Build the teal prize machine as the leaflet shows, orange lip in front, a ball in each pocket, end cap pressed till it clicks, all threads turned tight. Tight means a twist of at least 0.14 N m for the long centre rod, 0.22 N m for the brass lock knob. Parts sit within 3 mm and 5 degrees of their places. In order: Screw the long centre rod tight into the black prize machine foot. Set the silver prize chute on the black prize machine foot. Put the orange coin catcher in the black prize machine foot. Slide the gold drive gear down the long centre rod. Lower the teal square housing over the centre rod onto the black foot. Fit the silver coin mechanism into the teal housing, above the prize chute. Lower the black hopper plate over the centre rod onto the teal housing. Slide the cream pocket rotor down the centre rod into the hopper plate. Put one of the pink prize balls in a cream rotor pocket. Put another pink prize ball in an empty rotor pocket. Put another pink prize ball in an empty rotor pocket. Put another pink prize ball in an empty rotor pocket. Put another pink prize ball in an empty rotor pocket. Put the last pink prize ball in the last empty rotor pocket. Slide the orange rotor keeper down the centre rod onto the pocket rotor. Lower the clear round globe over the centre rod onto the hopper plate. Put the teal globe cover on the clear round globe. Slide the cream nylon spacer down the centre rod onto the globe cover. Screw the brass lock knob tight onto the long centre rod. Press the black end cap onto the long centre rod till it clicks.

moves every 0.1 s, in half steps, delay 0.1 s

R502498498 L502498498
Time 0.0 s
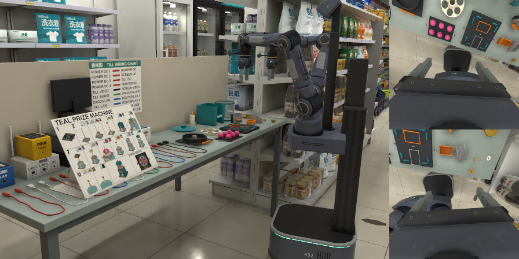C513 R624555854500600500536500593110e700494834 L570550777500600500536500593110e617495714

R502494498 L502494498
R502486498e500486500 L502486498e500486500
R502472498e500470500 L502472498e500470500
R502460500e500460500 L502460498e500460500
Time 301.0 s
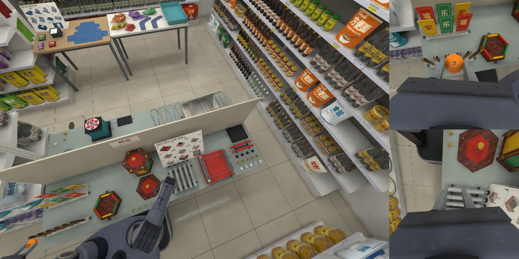C564 R459790262482598490450500587037e458678213 L263781181496581558600500508044e316676155

L482546419499506498500
L486564441499506498500
L490580460
L496592478498504501500
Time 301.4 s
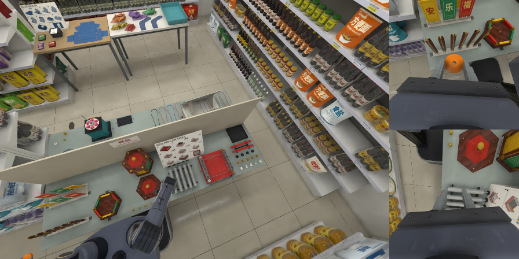C564 R459790262482598490450500587037e458678213 L259792166498581558600500503044e297683154

L500594490498506501500
L502576496
L502552499500502500500
L502526499
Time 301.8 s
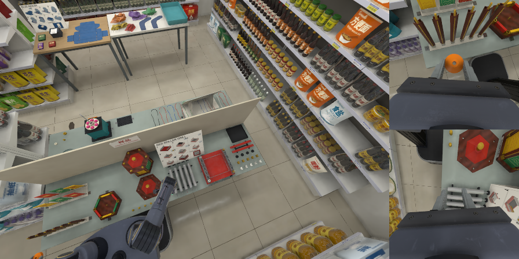C564 R459790262482598490450500587037e458678213 L259810164500582558600500500044e283693152

hold
hold
hold
hold
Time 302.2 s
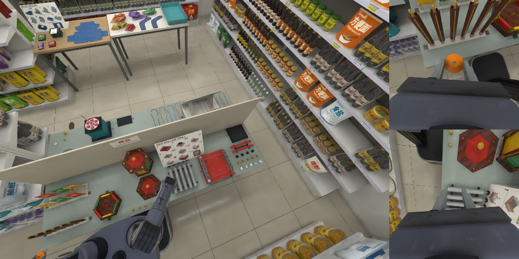C564 R459790262482598490450500587037e458678213 L259812164500582558600500500044e282693152

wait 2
B500499500
B499497500
B499493500
B498489500
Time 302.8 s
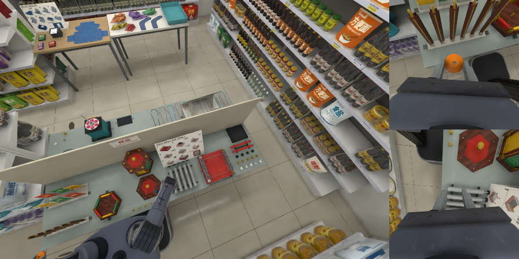C564 R460790263482598490450500587037e459678213 L260812164500582558600500500044e284693152

B498486500
B497482500
B497478500
B496475500
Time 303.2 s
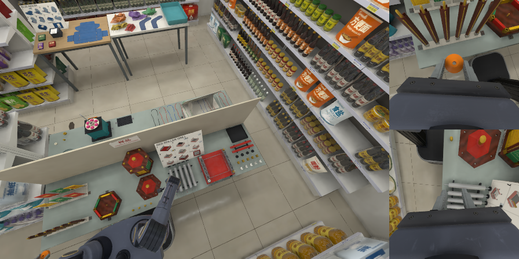C564 R468790264482598490450500587037e467678215 L267812165500582558600500500044e291693154

B495472500
B495468500
B495465500
B494462500
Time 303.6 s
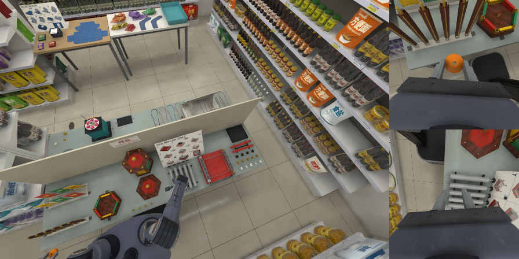C564 R482790267482598490450500587037e480678217 L281812168500582558600500500044e305693156

L503498500 B493459500
B493455501
B493453501
B492449500
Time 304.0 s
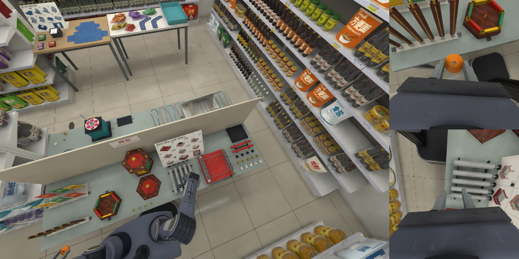C564 R500790270482598490450500587037e499678221 L300812171500582558600500500044e324693160

B491447500
B491443500
B491443500
B490440500
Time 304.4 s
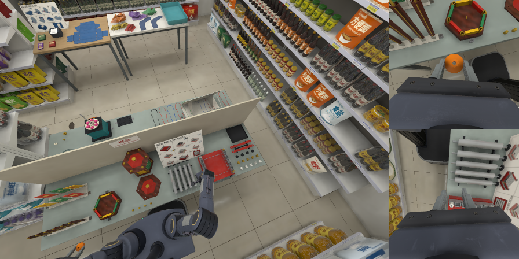C564 R525790275482598490450500587037e523678226 L324812176500582558600500500044e348693164

B490438500
B490436500
B489433500
B489431500
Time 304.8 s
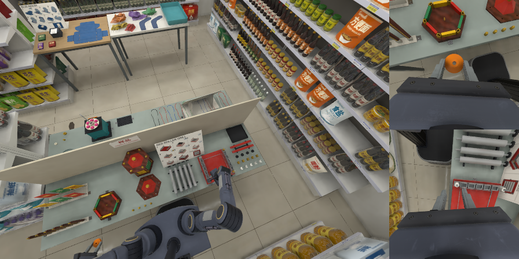C564 R552790280482598490450500587037e551678231 L352812181500582558600500500044e376693169

B489431500
B489428501
B488427501
B488426500
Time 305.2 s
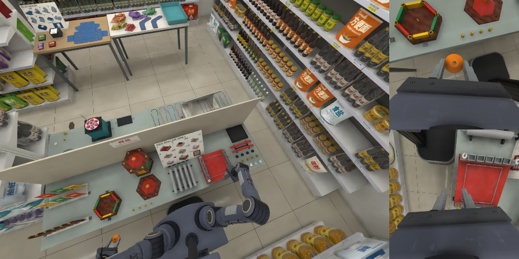C564 R583790286482598490450500587037e581678237 L383812187500582558600500500044e406693175

B488426500
B488425500
B488425500
B488424500
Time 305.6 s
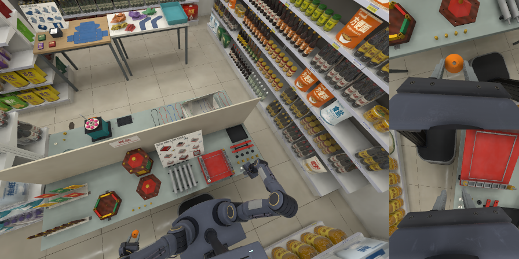C564 R615790292482598490450500587037e614678243 L415812193500582558600500500044e439693181

B488426500
B488424500
B488425501
B488423501
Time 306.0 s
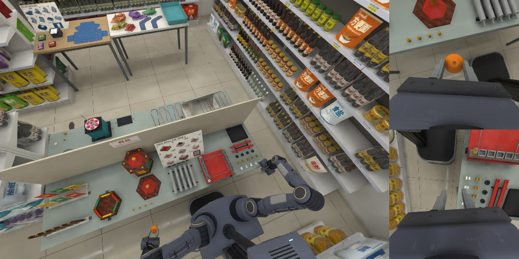C564 R648790299482598490450500587037e647678249 L447812199500582558600500500044e471693187

B489427500
B488425500
B488428500
B489429500
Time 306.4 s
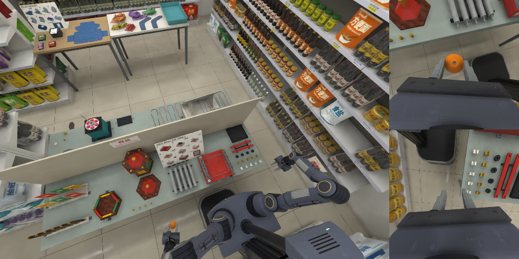C564 R680790305482598490450500587037e678678255 L480812205500582558600500500044e503693193

B489429500
B489430500
B489432500
B489435501
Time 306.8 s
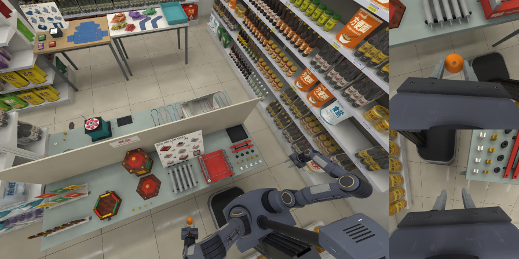C564 R710790311482598490450500587037e708678261 L510812211500582558600500500044e533693199

B490436501
B490439500
B491441500
B491443500
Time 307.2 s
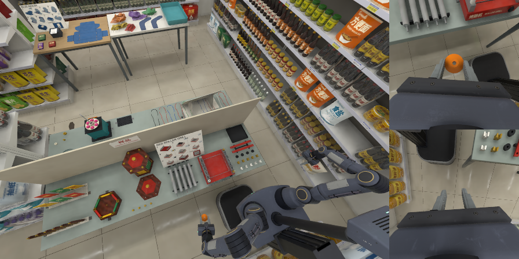C564 R736790316482598490450500587037e734678266 L536812216500582558600500500044e559693204

B491444500
B492449500
B492450500
B492454500
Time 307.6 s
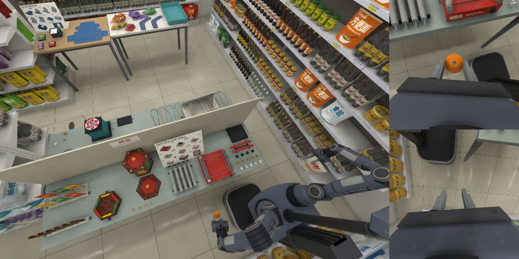C564 R759790320482598490450500587037e757678271 L559812220500582558600500501044e582693209

B493456500
B494459500
B494462500
B494467500
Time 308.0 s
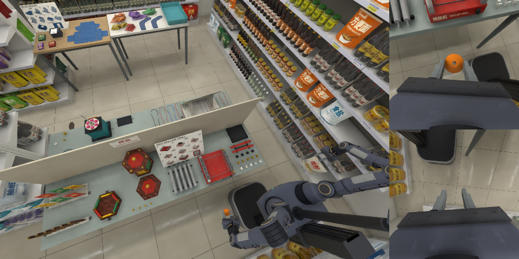C564 R777790324482598490450500587037e775678274 L577812224500582558600500500044e600693212

B495470500
B496473500
B497477500
B497480501
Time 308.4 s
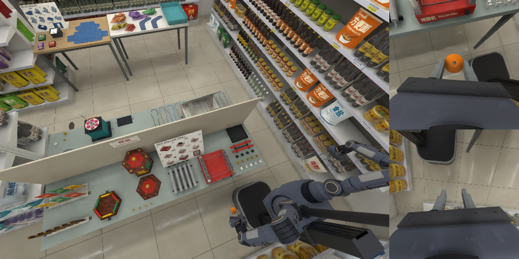C564 R788790326482598490450500587037e787678277 L588812226500582558600500501044e612693215

B497484501
B498487500
B499491499
B499495500
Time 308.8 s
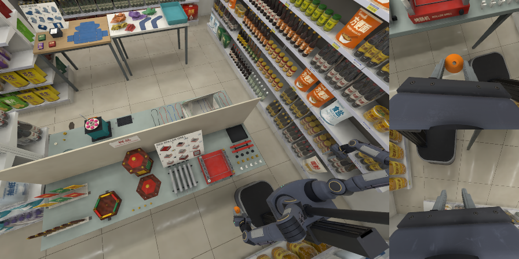C564 R794790327482598490450500587037e793678278 L594812227500582558600500501044e617693216

B499498501
B500497504
B500493511
B500487518
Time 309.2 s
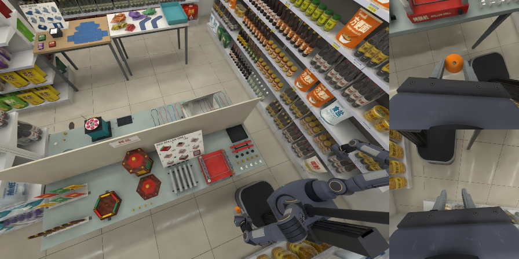C564 R794790329482598490449500586037e794678279 L596812226499582558600500502044e620693215

B500483524
B501479531
B501474538
B501469544
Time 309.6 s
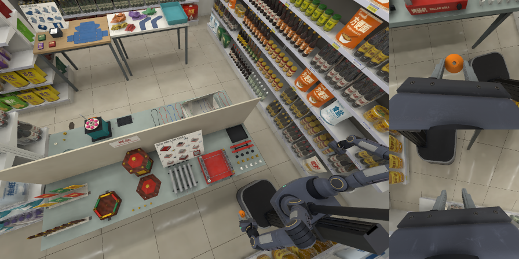C564 R793790338483598488441500581037e797678289 L605812218494582558599500511044e630693209

B501465550
B501462556
B501458561
B502454566
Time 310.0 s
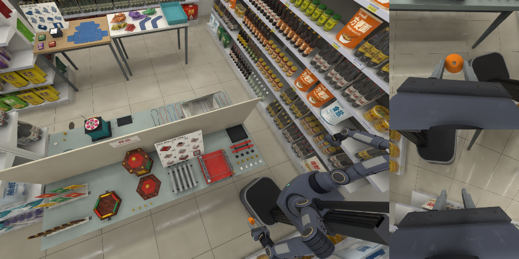C564 R790790355485598486429500570037e802678307 L624812205484582556596500527044e650693200

B503451570
B503451571
B503448576
B503444581
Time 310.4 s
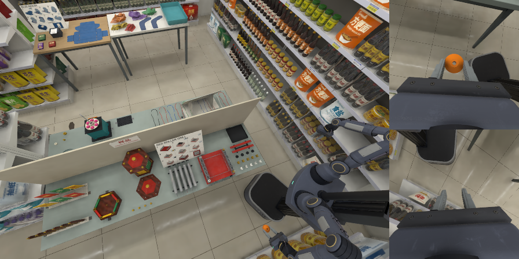C564 R781790376489598483415500553037e803678332 L652812193473582551588500548044e678693194

B503444581
B504441585
B504442584
B504442584
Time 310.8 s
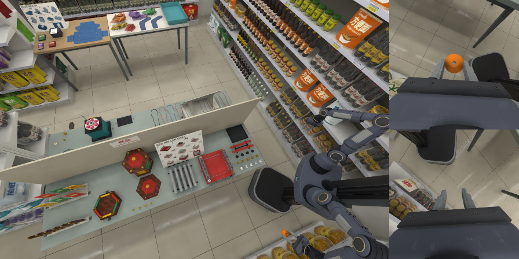C564 R767790397493598480405500530037e799678359 L686812188461581543574500568044e711693195

B504440587
B504441586
B504442584
B503443583
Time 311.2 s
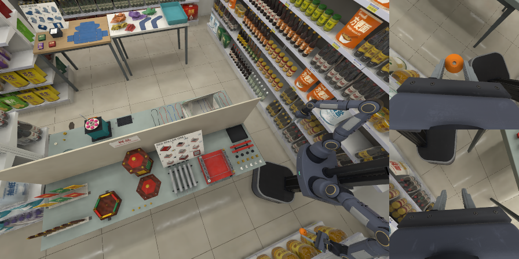C564 R746790414499598479400500505037e787678386 L721812191451581531554500584044e744693205

B503445580
B503447577
B503449573
B503452569
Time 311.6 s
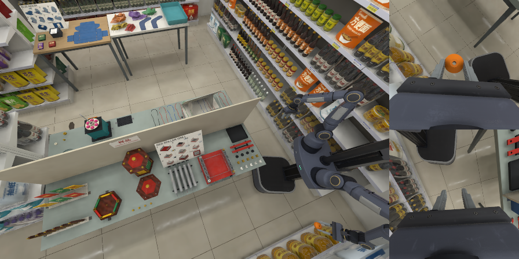C564 R724790424503598480402500482037e770678406 L752812202445581519533500594044e770693220

B502455565
B502457562
B501461556
B501467549
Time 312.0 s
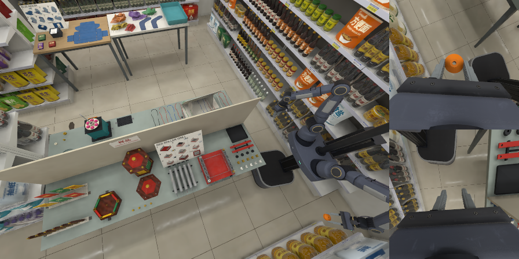C564 R705790429507598481407500464037e754678420 L773812216443582509515500599044e788693237

B501470544
B501474538
B500478531
B500482525
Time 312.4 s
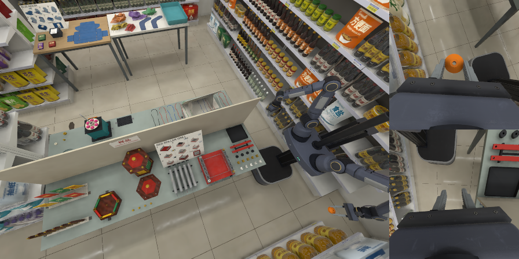C564 R693790430509598482412500453037e742678426 L786812226442582502503500600044e798693249

B500488518
B500492512
hold
B500497501
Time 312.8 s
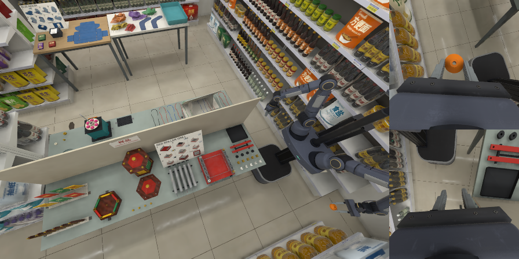C564 R689790430510598482414500450037e739678428 L790812230442582500499500600044e801693253

B500494500
B500488500
B500483499
B500479500
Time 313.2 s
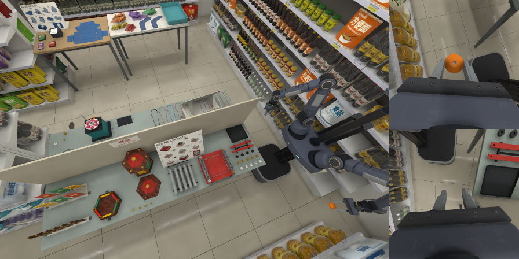C564 R688790434510598482414500450037e737678433 L788812234442582500499500600044e799693258

B500474500
B500469500
B500465500
B500461500
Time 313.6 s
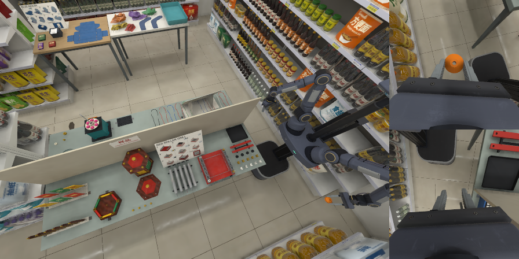C564 R683790446510598482414500450037e733678445 L784812246442582500499500600044e795693270

B500457500
B500453500
B500448500
B500444500
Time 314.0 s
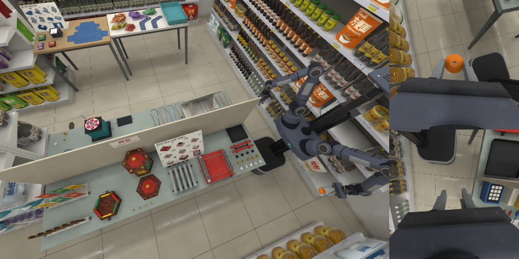C564 R676790465510598482414500450037e726678464 L777812265442582500499500600044e788693289

B500441500
B500439500
B500436501
B500433501
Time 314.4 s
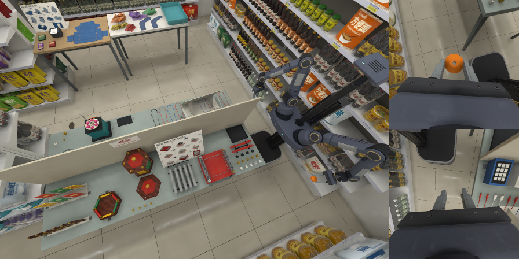C564 R667790489510598482414500450037e716678489 L768812290442582500499500600044e779693314

B500431500
B500430500
B500427500
B500427500
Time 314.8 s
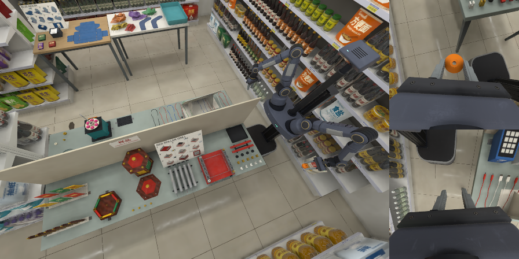C564 R656790518510598482414500450037e706678517 L757812319442582500499500600044e769693342

B500425500
B500423500
B500423500
B500425500
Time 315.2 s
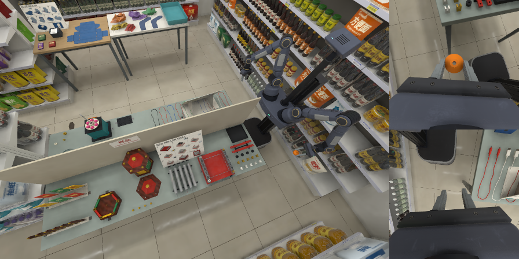C564 R645790549510598482414500450037e694678548 L746812350442582500499500600044e757693373

B500426501
B500425501
B500427500
B500429500
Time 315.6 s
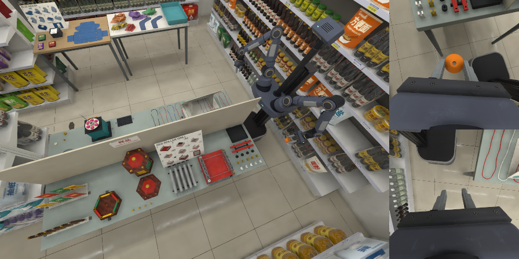C564 R634790579510598482414500450037e683678578 L735812380442582499499500600044e746693403

B500429500
B500431500
B500434500
B500437500
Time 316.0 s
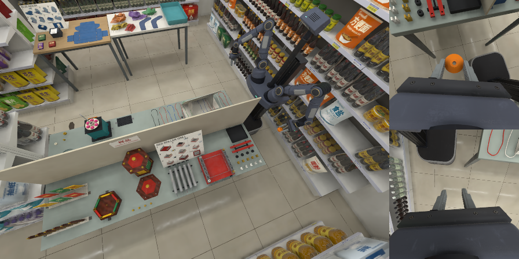C564 R623790607510598482414500450037e673678606 L724812408442582499499500600044e736693431

B500440500
B501441500
B501446500
B500449501
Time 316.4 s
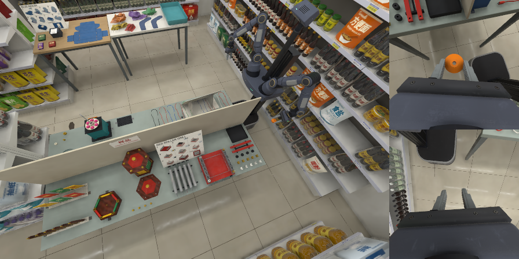C564 R614790631510598482414500450037e664678630 L715812432442582499499500600044e727693455

B500453501
B500456500
B500460500
B500465500
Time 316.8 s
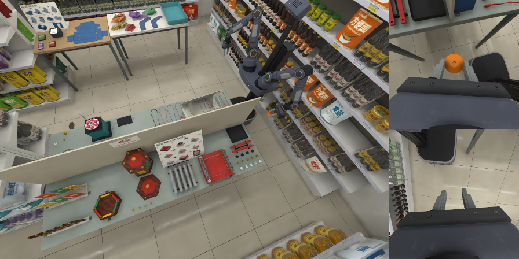C564 R607790649510598482414500449037e657678648 L709812450442582499499500600044e720693473

B500469500
B500475500
B500479500
B500484500
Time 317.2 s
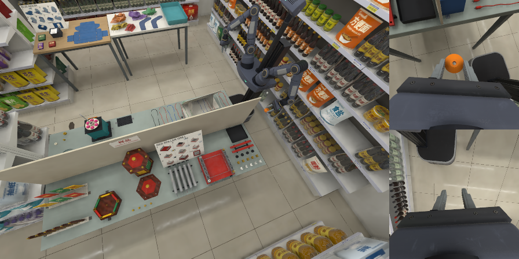C564 R603790660510598482414500449037e653678658 L705812460442582499499500600044e716693484

B500488500
B500493500
B500497501
B500497505
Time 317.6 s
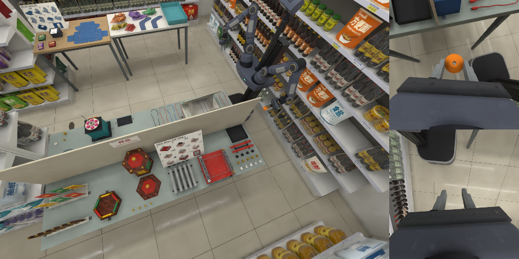C564 R602790663510598482414500449037e652678662 L704812464442582499499500600044e715693487

B500493511
B500487518
B500482525
B501478532
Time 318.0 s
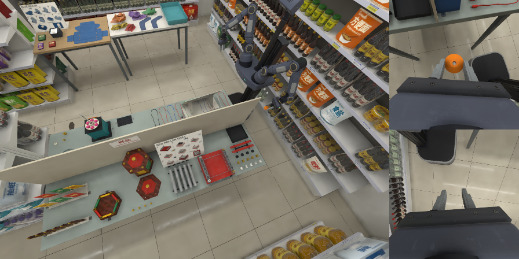C564 R597790662511598483416500445037e646678664 L708812468442582497494500600044e718693493

B502473539
B502469545
B502466550
B503462556
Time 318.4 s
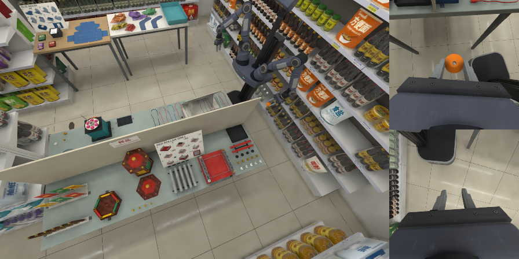C564 R583790660513598484425500434037e632678668 L719812483443582489481500598044e726693508

B503459560
B503455565
B504452569
B505449574
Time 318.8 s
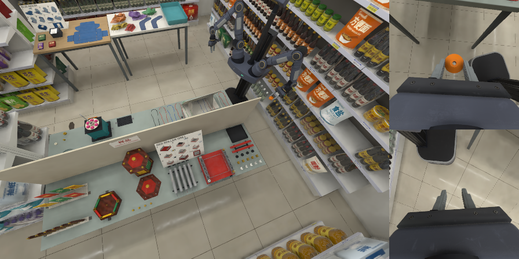C564 R564790654516598487439500421037e610678671 L731812506446581478462500593044e733693532

B505447578
B505446579
B505445580
B505443584
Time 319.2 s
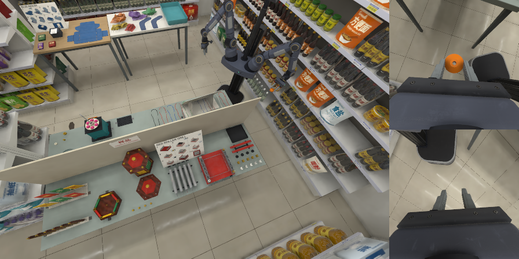C564 R542790641519598491459500409037e583678669 L739812537453581466441500581044e735693563

B506441586
B506441585
B505442584
B505443584
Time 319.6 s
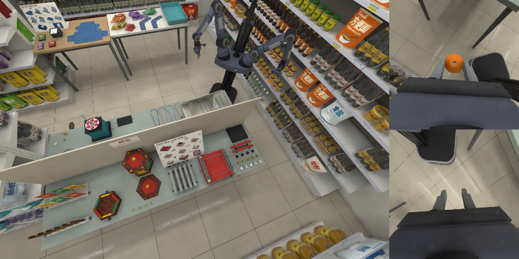C564 R522790622520598496483500401037e555678659 L740812572463582455423500563044e729693595

B505443584
B505443582
B505446578
B505447577
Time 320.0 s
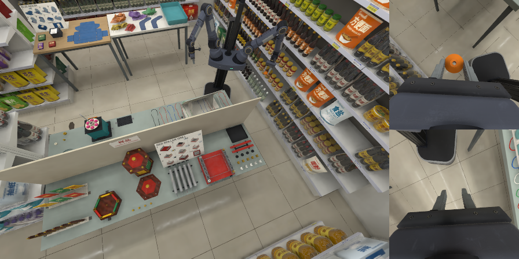C564 R508790600521598501508500400037e531678644 L732812604475581448409500542044e716693625

B505450573
B504452570
B503457563
B503460558
